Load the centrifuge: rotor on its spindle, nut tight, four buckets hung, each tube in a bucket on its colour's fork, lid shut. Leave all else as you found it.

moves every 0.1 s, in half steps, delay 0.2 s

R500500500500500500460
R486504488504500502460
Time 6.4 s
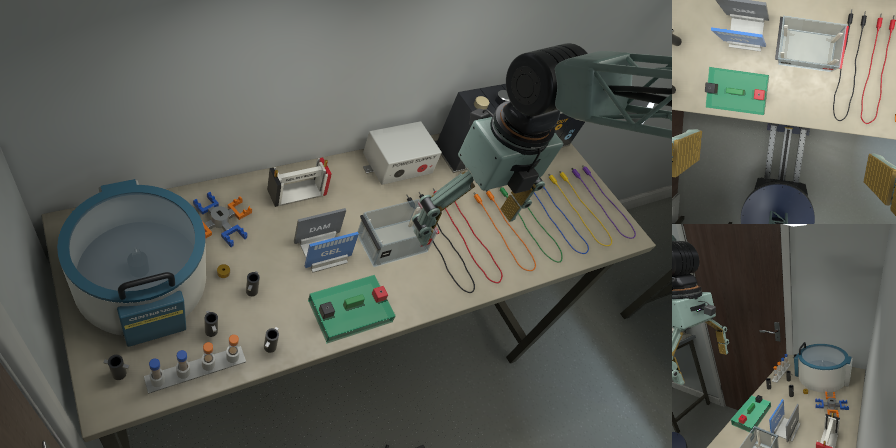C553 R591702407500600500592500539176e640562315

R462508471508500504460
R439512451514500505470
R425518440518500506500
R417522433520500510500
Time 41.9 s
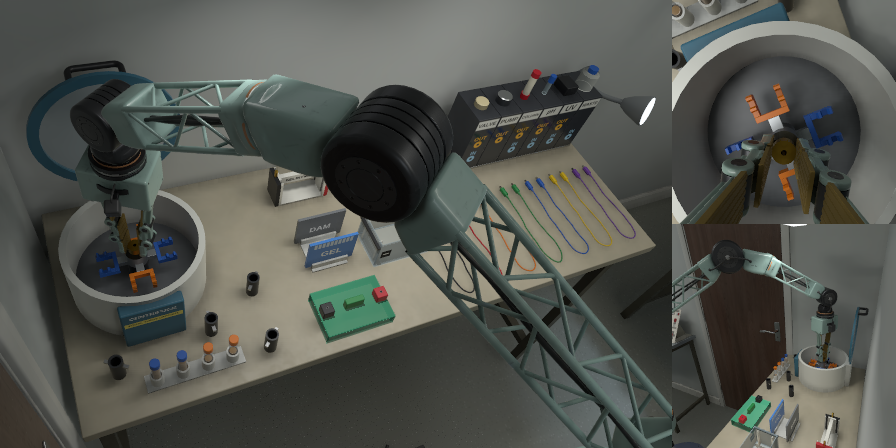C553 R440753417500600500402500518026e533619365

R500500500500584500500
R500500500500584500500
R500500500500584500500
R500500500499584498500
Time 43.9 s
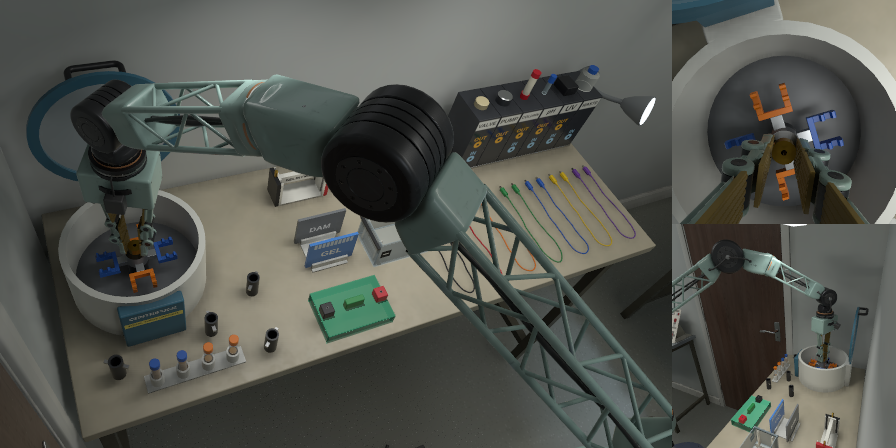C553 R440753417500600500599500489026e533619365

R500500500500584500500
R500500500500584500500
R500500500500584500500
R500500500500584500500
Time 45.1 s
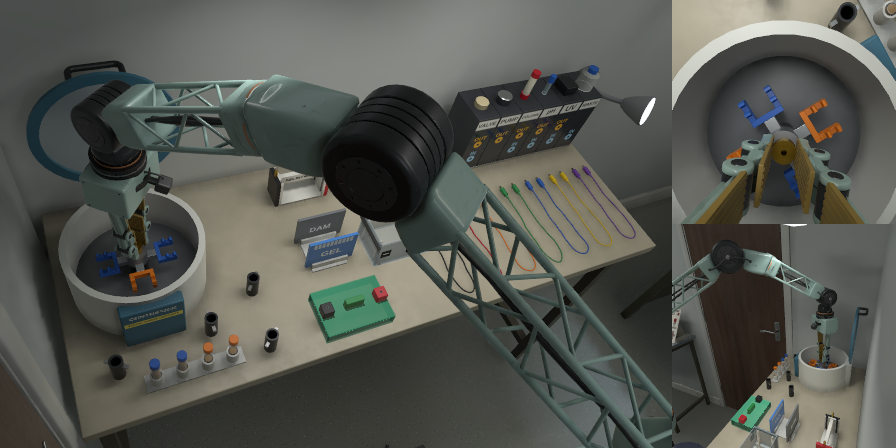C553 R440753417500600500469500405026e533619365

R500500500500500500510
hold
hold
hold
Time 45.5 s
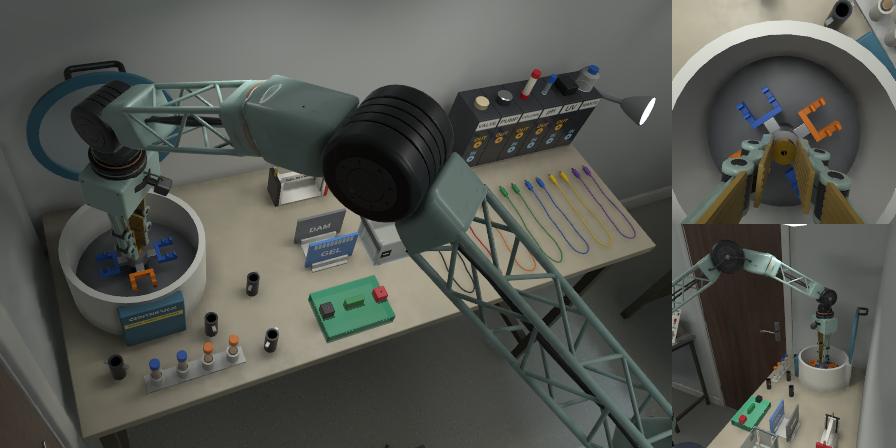C553 R440753417500600500468500405026e533619365

R500500500500484500500
R500500500500452500500
R500500500500426500500
R500500500500416500500
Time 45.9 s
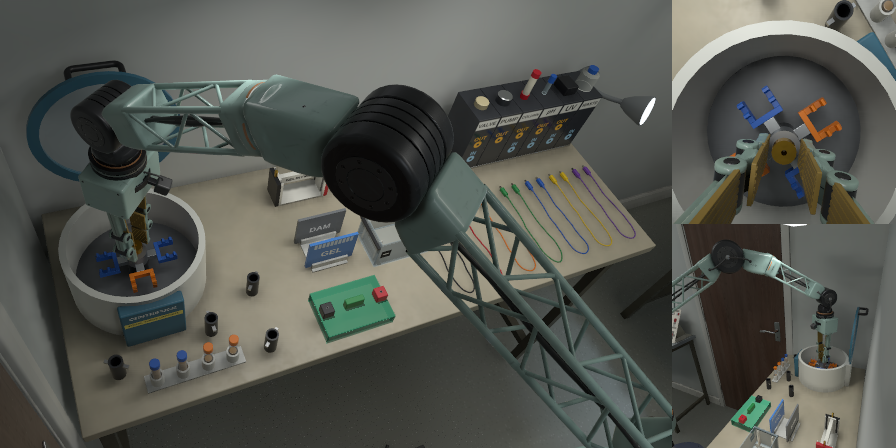C553 R440753417500600500472500404037e533619365

R500500500500416500500
R500500500500416500500
R500500500500416500500
R500500500500416500500
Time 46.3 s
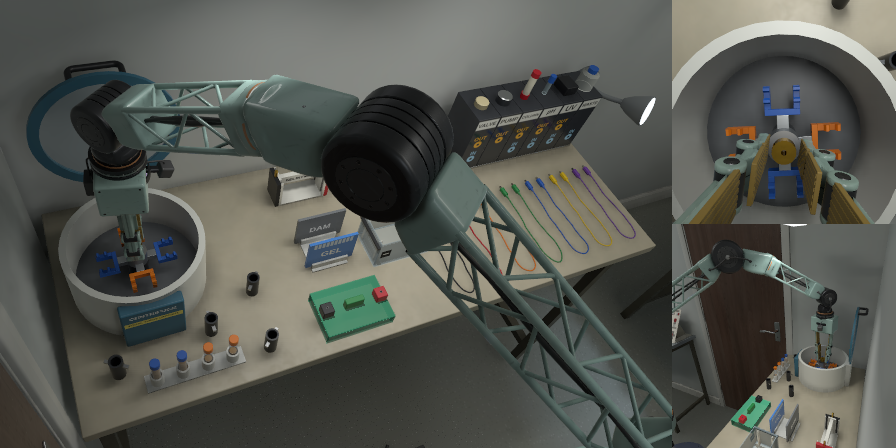C553 R440753417500600500528500404037e533619365

R500500500500416500500
R500500500500416500500
R500500500500416500500
R500500500500416500500
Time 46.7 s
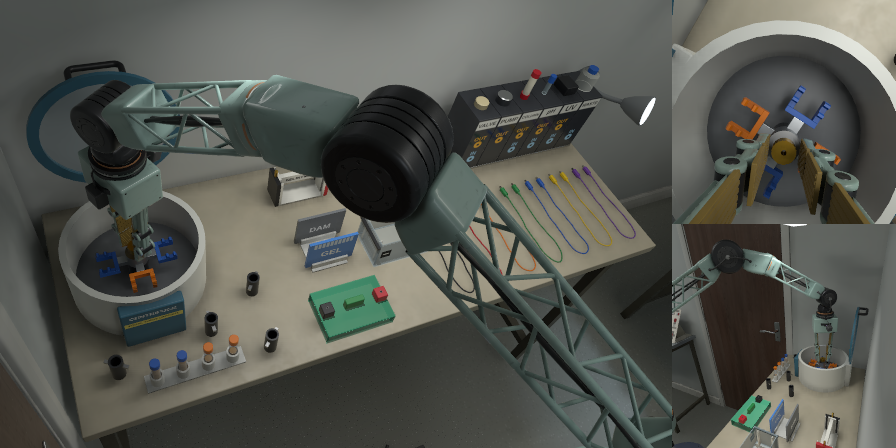C553 R440753417500600500579500439037e533619365

R500500500500416500500
R500500500500416500500
R500500500500416500500
R500500500500418500500
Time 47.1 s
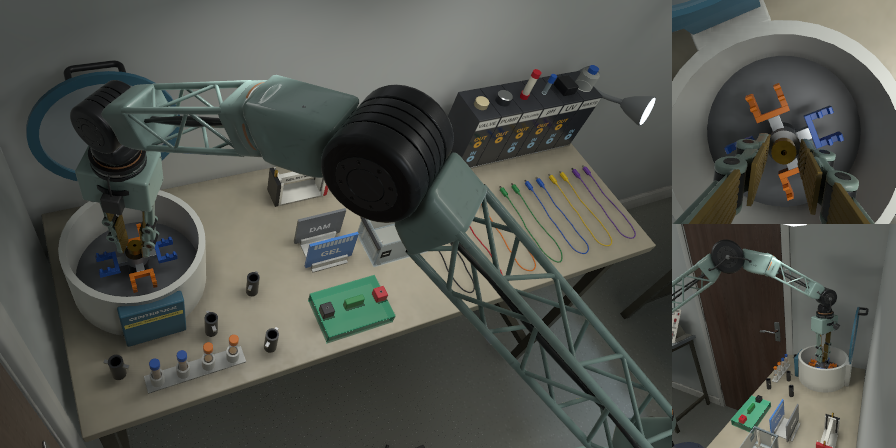C553 R440753417500600500600500496037e533619365

R500500500500418500500
R500500500500416500500
R500500500500416500500
R500500500500416500500
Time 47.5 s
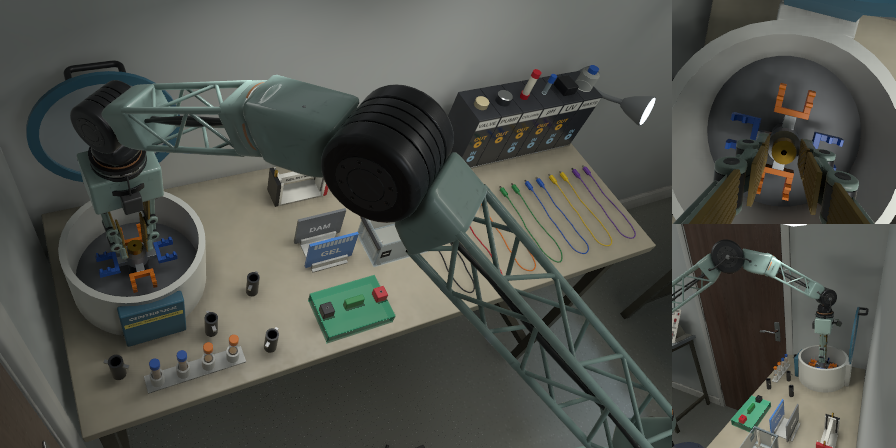C553 R440753417500600500584500554037e533619365

R500500500500416500500
R500500500500416500500
R500500500500416500500
R500500500500416500500
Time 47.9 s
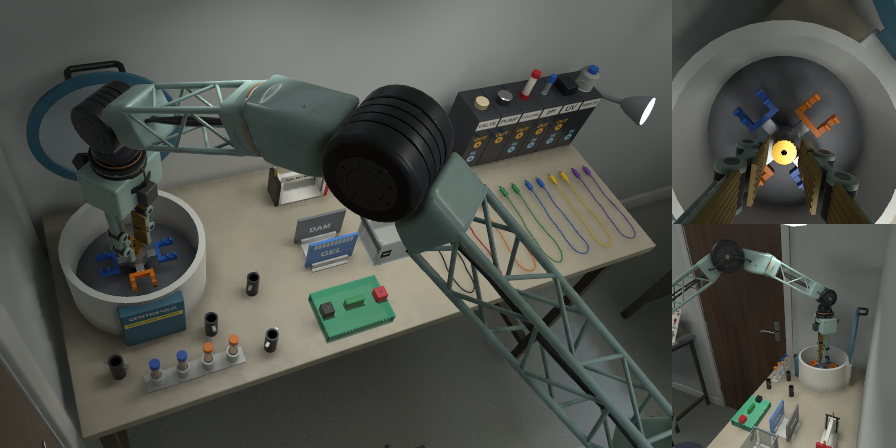C553 R440753417500600500536500593037e533619365

R500500500500416500500
R500500500500416500500
R500500500500416500500
R500500500500418500500
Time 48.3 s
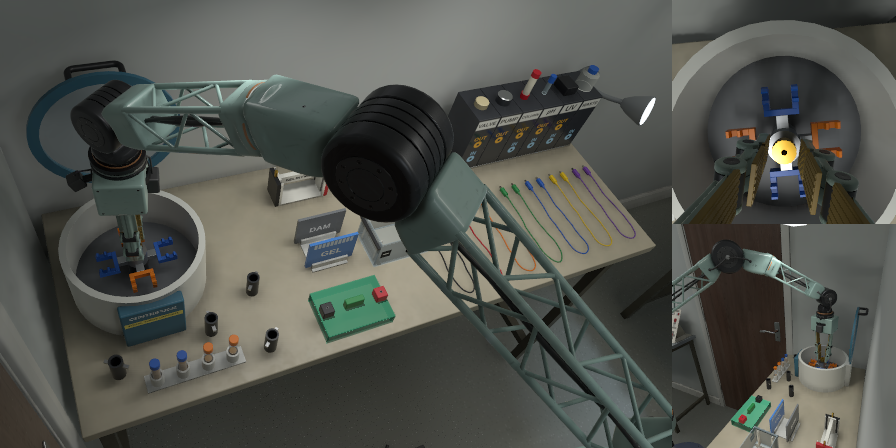C553 R440753417500600500475500597037e533619365

R500500500500416500500
R500500500500416500500
R500500500500416500500
R500500500500416500500
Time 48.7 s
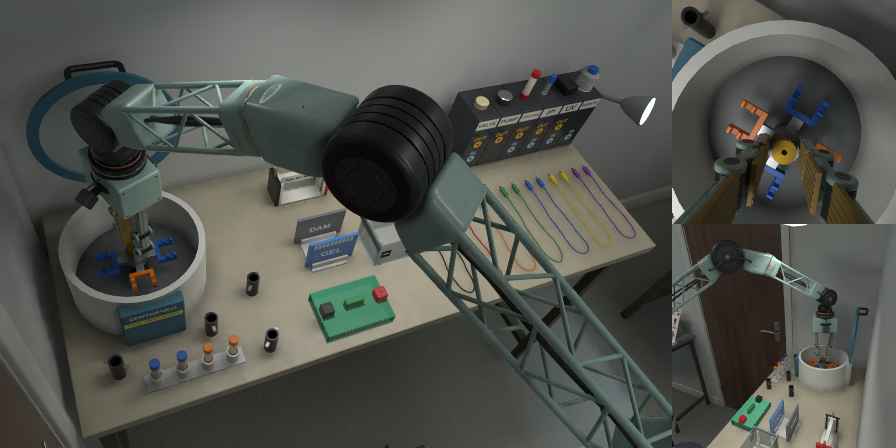C553 R440753417500600500424500565037e533619365

R500500500500436500481
R500500500500468500500
hold
R500500500
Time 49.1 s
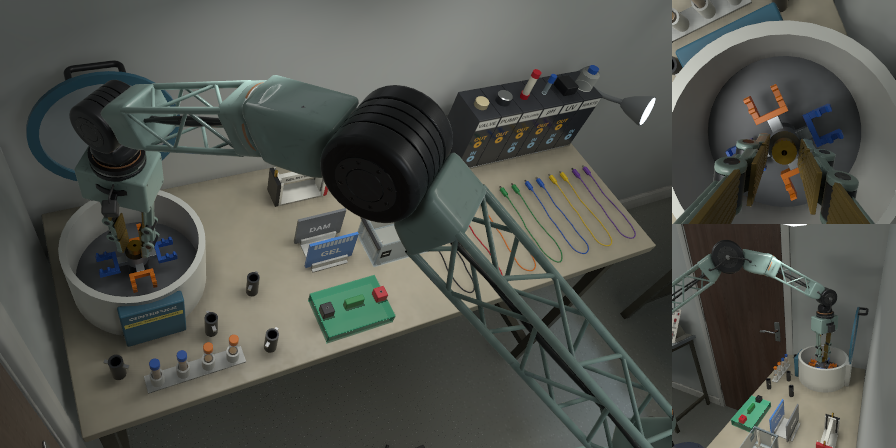C553 R440753417500600500401500513035e533619365

hold
hold
R500500500500518500500
R500500500500552500500
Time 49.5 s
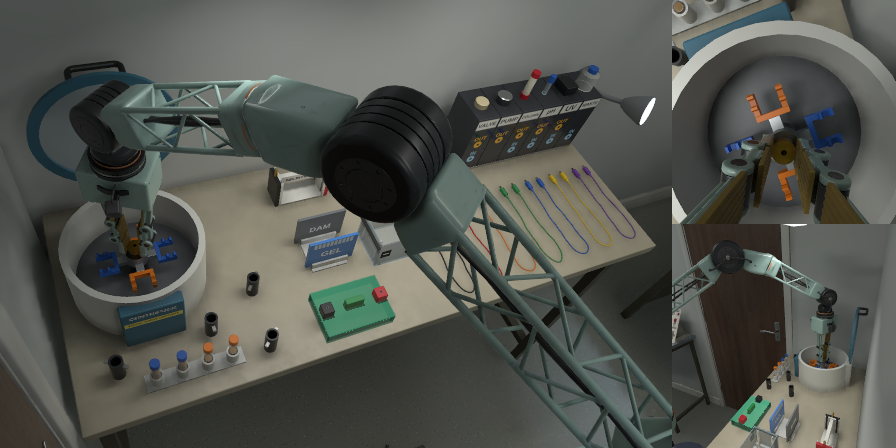C553 R440753417500600500400500510027e533619365

R500500500500576500500
R500500500500584500500
R500500500500584500500
R500500500500584500500
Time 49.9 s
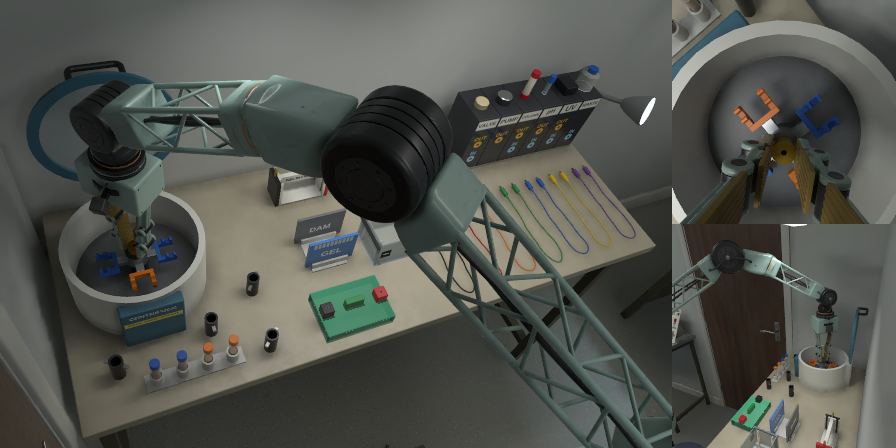C553 R440753417500600500412500548027e533619365

R500500500500584500500
R500500500500584500500
R500500500500584500500
R500500500500584500500
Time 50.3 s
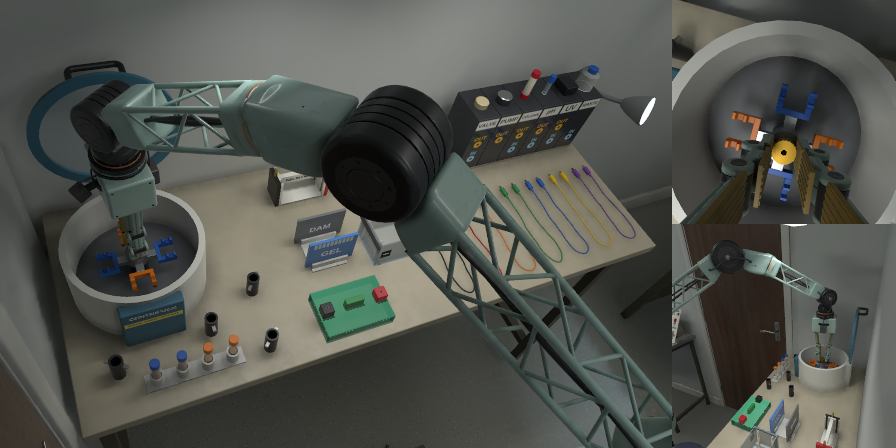C553 R440753417500600500456500590027e533619365

R500500500500584500500
R500500500500584500500
R500500500500584500500
R500500500500584500500
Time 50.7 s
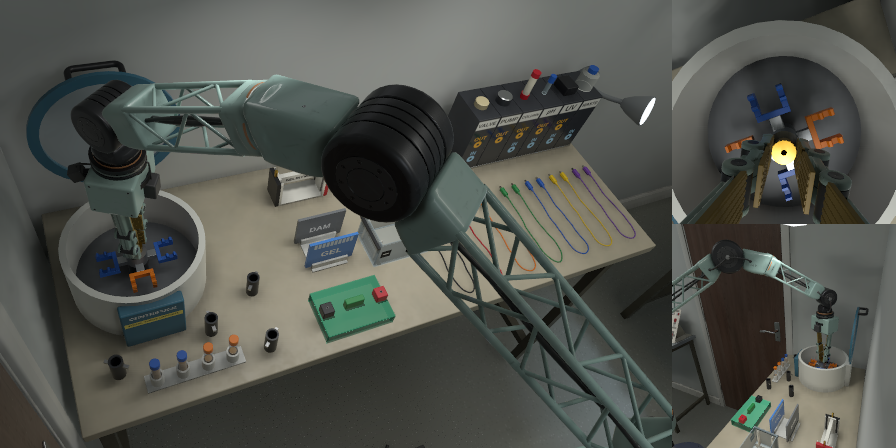C553 R440753417500600500517500599027e533619365

R500500500499584498500
R500500500499584498500
R500500500500584500500
R500500500502584499500
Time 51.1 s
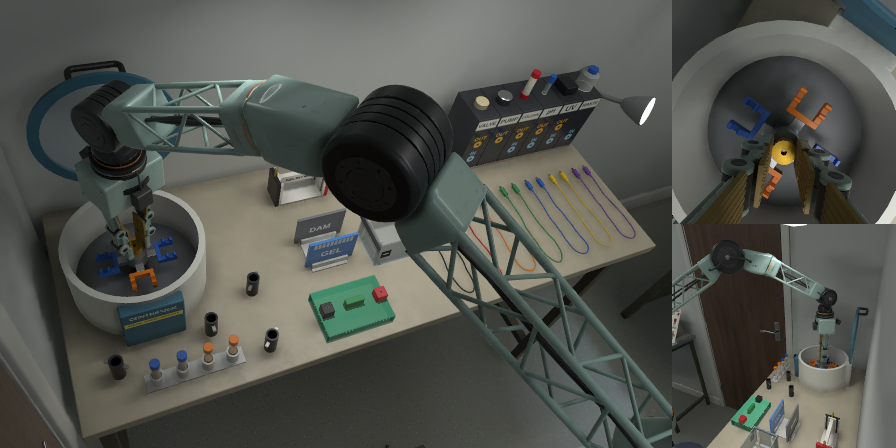C553 R440753417500600499571500571027e533619365

R500500500502584499500
R500500500500584500500
R500500500500584500500
R500500500500584500500
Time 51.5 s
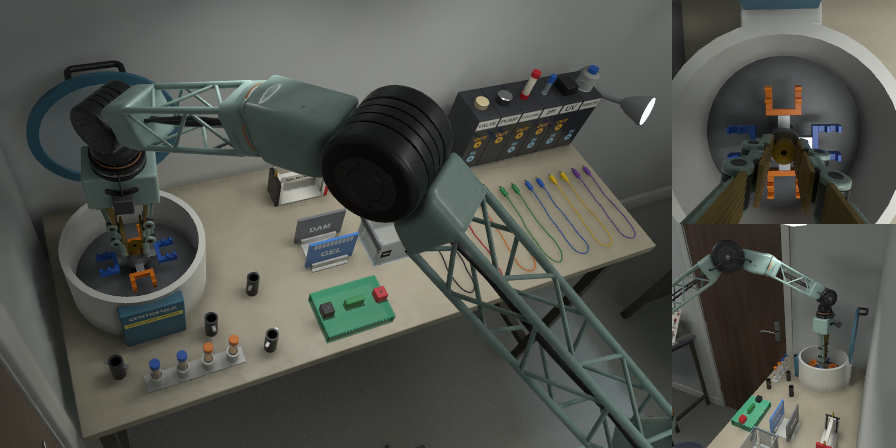C553 R440753417500600500599500516027e533619365

R500500500500584500500
R500500500500584500500
R500500500500584500500
R500500500500584500500
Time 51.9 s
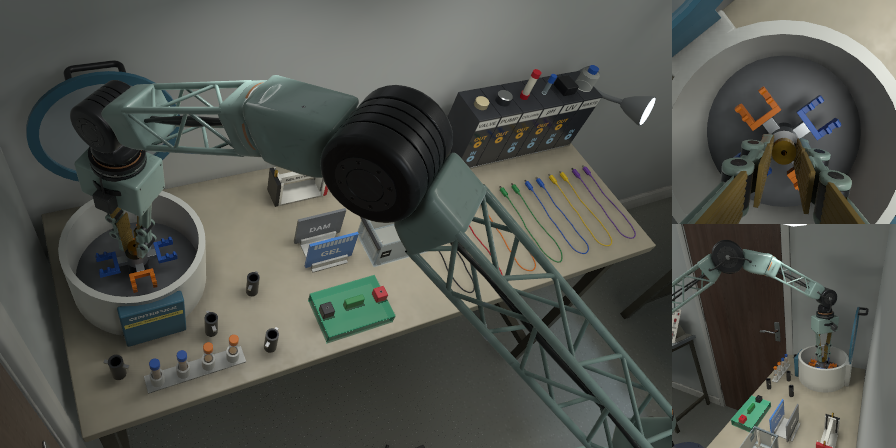C553 R440753417500600500590500456027e533619365

R500500500500584500500
R500500500500584500500
R500500500500584500500
R500500500500584500500
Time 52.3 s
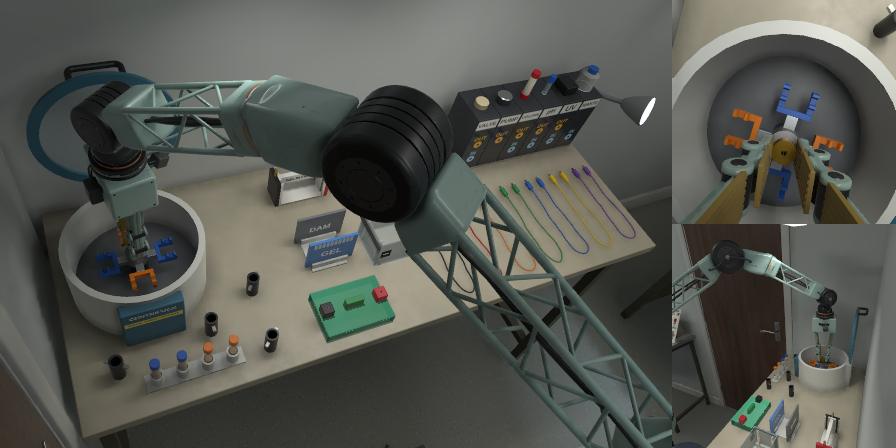C553 R440753417500600500548500412027e533619365

R500500500500584500500
R500500500500582500500
R500500500500562500500
R500500500500530500500
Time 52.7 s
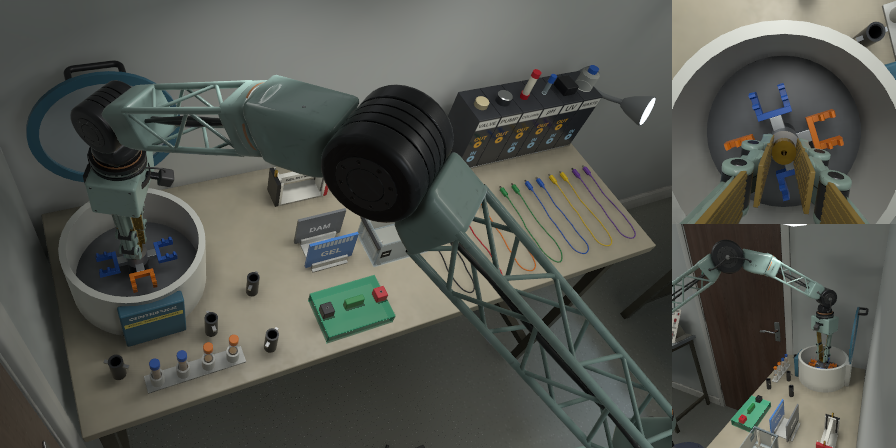C553 R440753417500600500488500401027e533619365

hold
hold
R500500500500500500510
hold
hold
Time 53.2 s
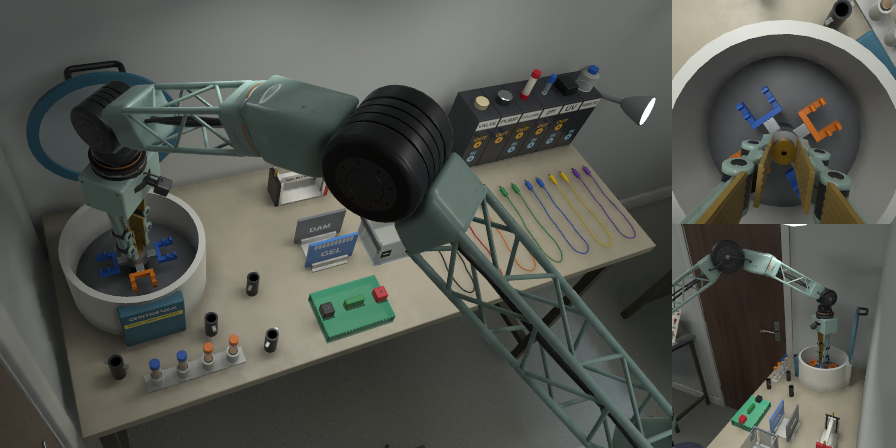C553 R440753417500600500468500405027e533619365

hold
R500500500500492500500
R500500500500462500500
R500500500500432500500
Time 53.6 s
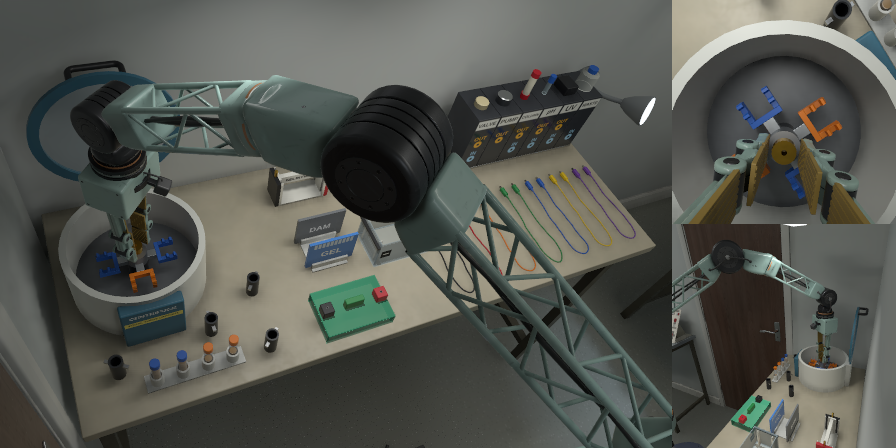C553 R440753417500600500468500405037e533619365

R500500500500416500500
R500500500500414500500
R500500500500416500500
R500500500500416500500
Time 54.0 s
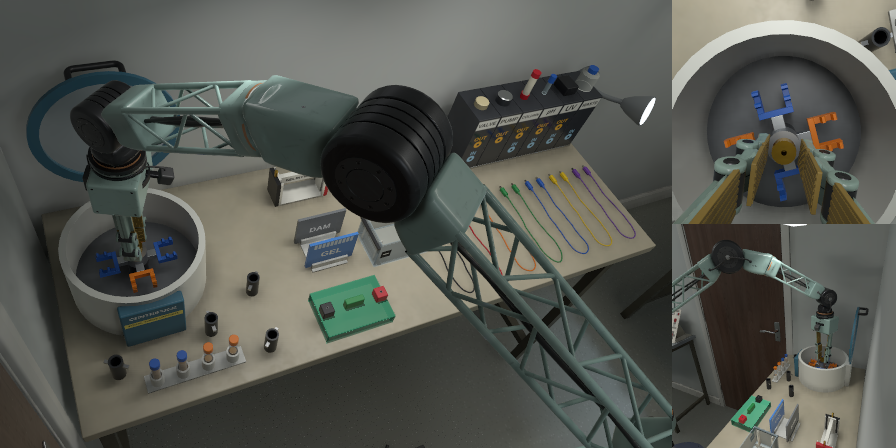C553 R440753417500600500509500400037e533619365

R500500500500416500500
R500500500500416500500
R500500500500416500500
R500500500500416500500
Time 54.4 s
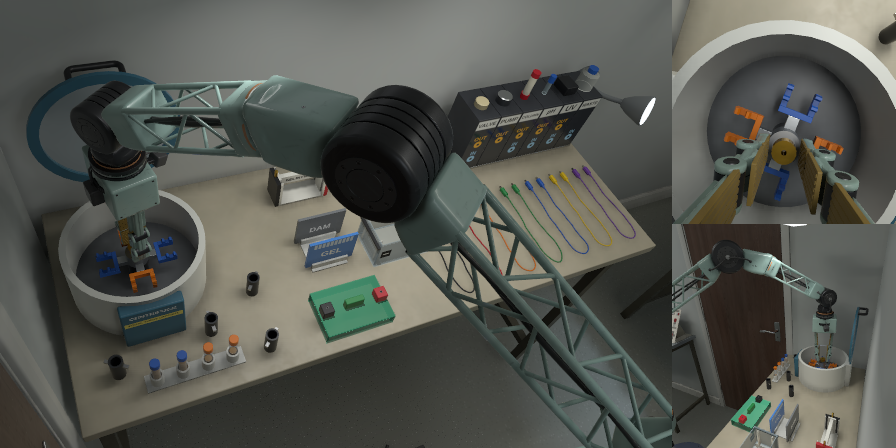C553 R440753417500600500565500424037e533619365

R500500500500416500500
R500500500499418498500
R500500500499418498500
R500500500500416500500
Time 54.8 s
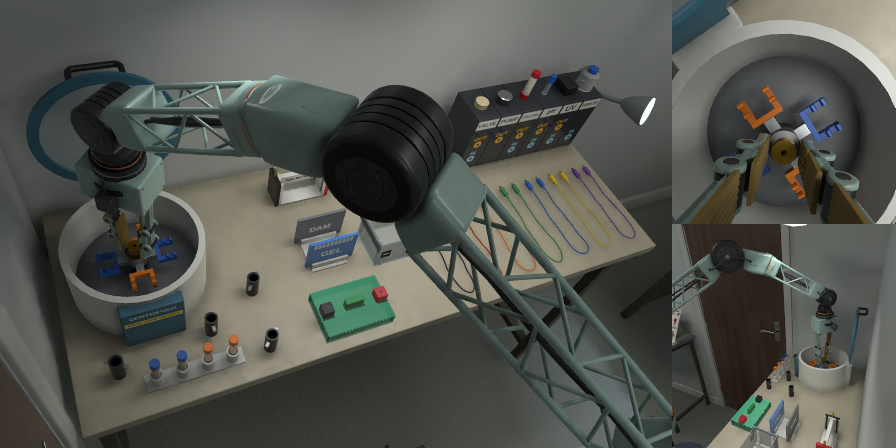C553 R440753417500600500597500476037e533619365

R500500500498416501500
R500500500498416501500
R498502501500416500500
R500500500500416500500
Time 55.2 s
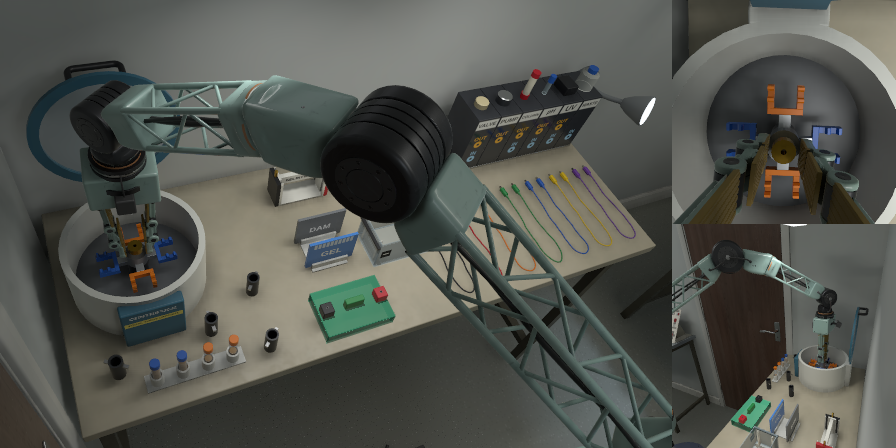C553 R440753417500600500593500537037e533619365

R500500500500416500500
R500500500500416500500
R500500500500416500500
R500500500500416500500
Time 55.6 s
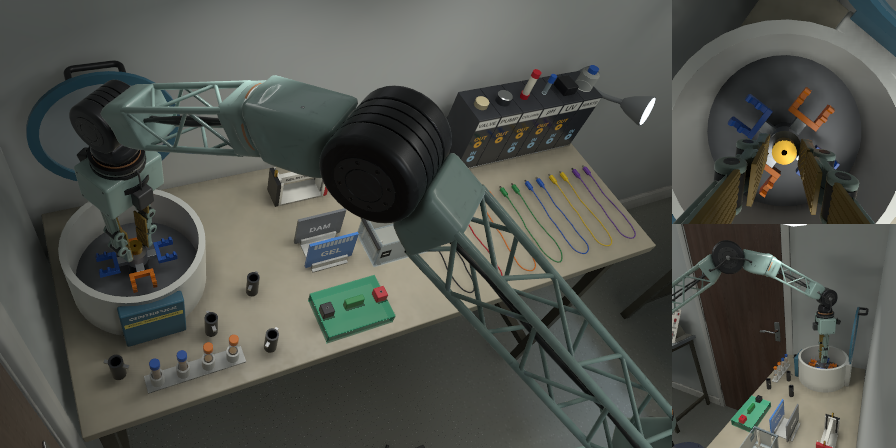C553 R440753417500600499554500584037e533619365

R500500500500418500500
R500500500500418500500
R500500500500416500500
R500500500498416501500
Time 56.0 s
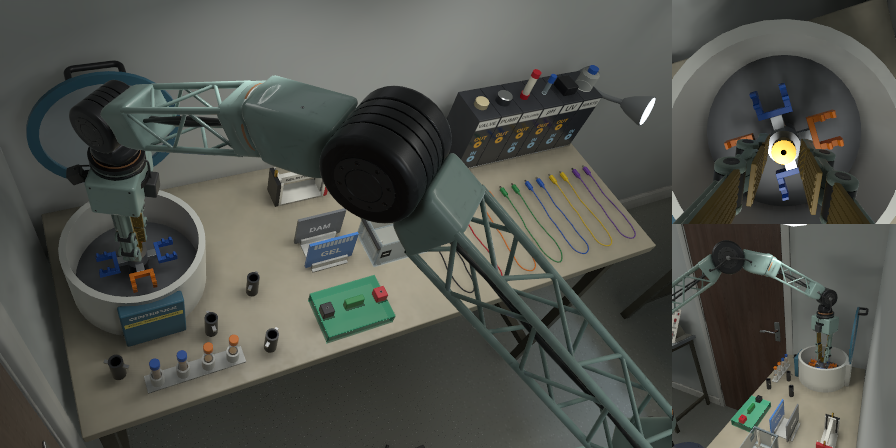C553 R440753417501600500496500600037e533619365

R500500500498416501500
R500500500500416500500
R500500500500416500500
R500500500500416500500
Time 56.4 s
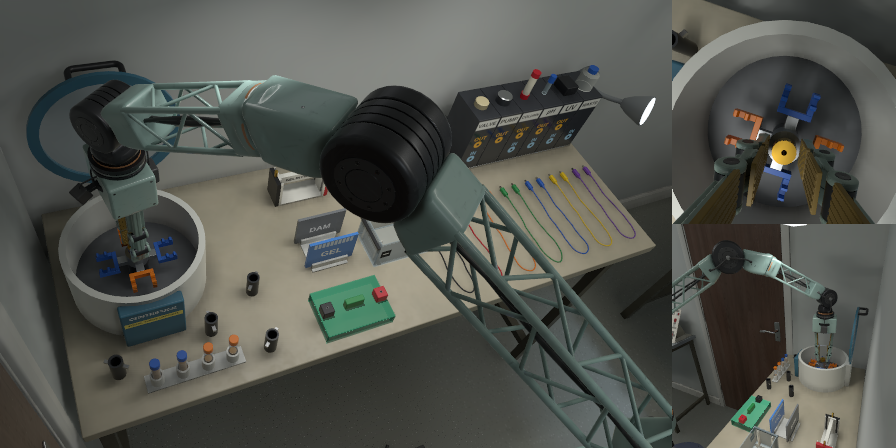C553 R440753417500600499439501579037e533619365

R501500502500416500500
R500500500500426500480
R499500498500458500500
hold
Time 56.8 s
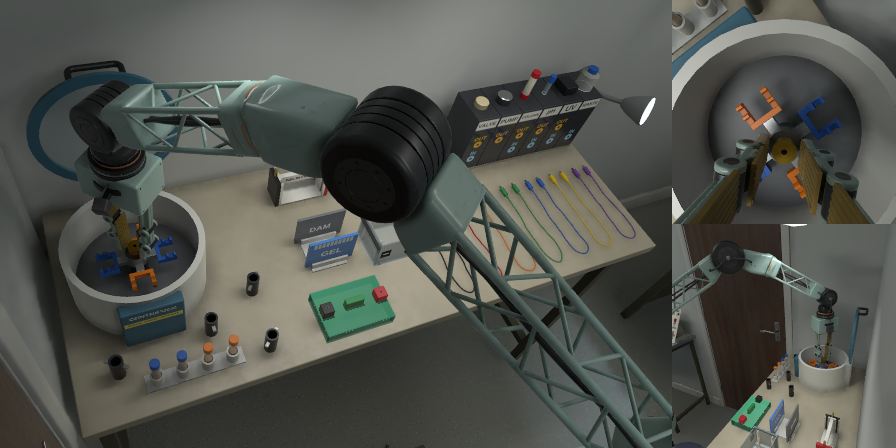C553 R440753417501600500404501528037e533619365

R500500500
hold
R500500500500500500500
R500500500500510500500
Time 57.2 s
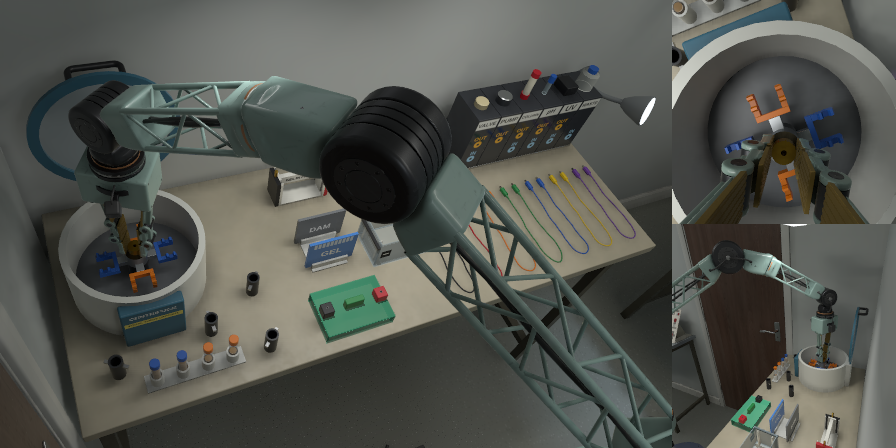C553 R440753417501600500401501510027e533619365

R500500500500540500500
R500500500500570500500
R500500500500584500500
R500500500500584500500
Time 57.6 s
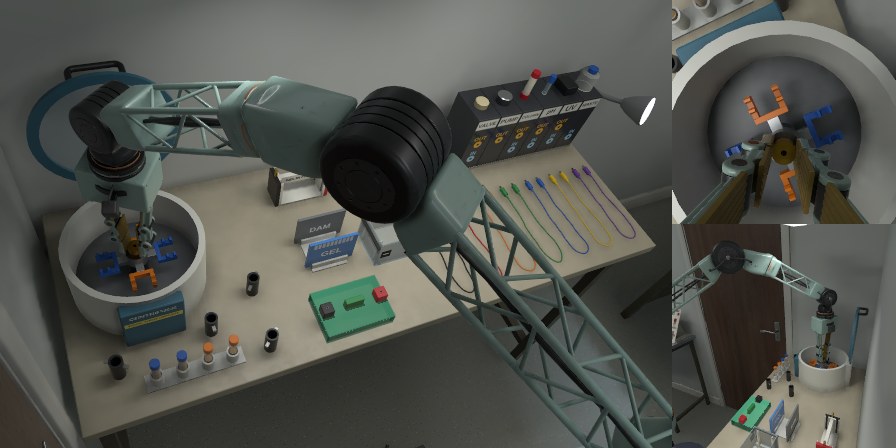C553 R440753417501600500402501522026e533619365

R500500500500584500500
R500500500500584500500
R500500500500584500500
R500500500500584500500
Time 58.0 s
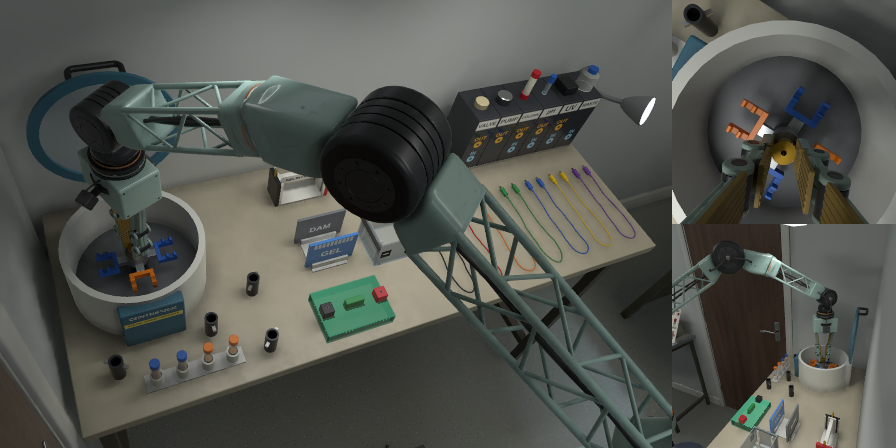C553 R440753417500600500433501574026e533619365

R500500500500584500500
R500500500500584500500
R500500500500584500500
R500500500502584499500
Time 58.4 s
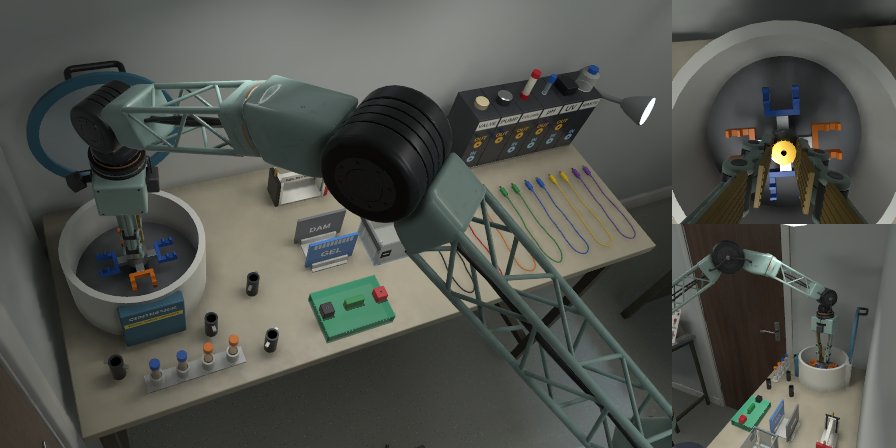C553 R440753417500600499489501599026e533619365

R500500500502584499500
R500500500500584500500
R500500500500584500500
R500500500500584500500
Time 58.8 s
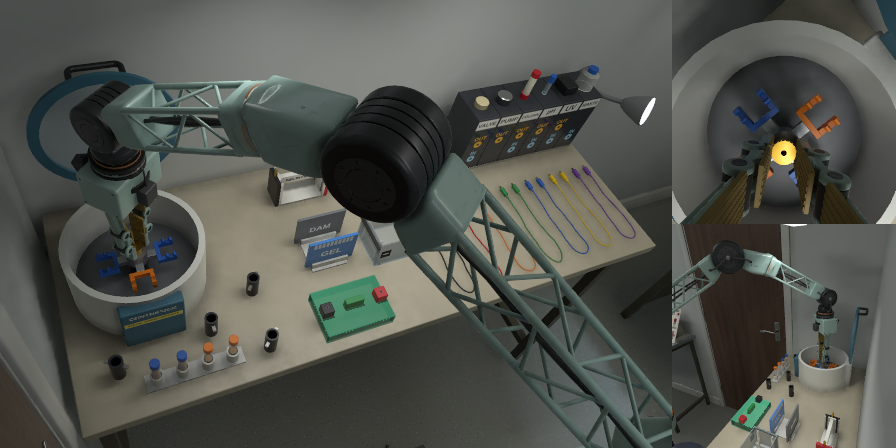C553 R440753417500600500549500587026e533619365

R500500500500584500500
R500500500500584500500
R500500500500584500500
R500500500500584500500
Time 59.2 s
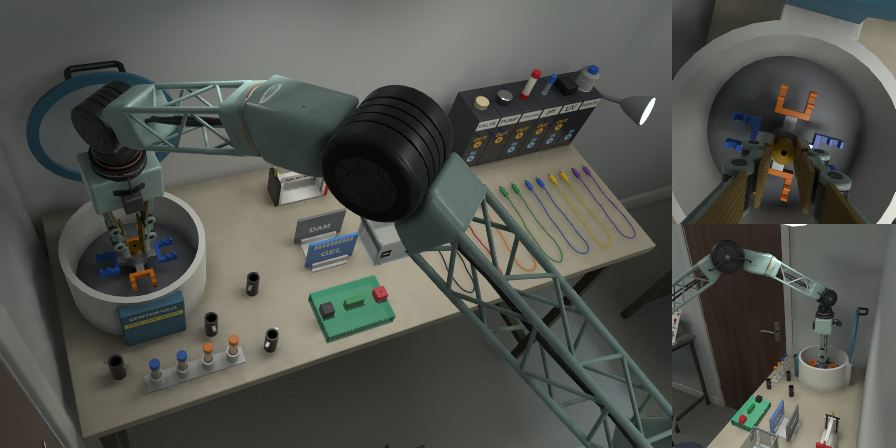C553 R440753417500600500590500543026e533619365

R500500500499584498500
R500500500500584500500
R499500498500584500500
R499500498502584499500
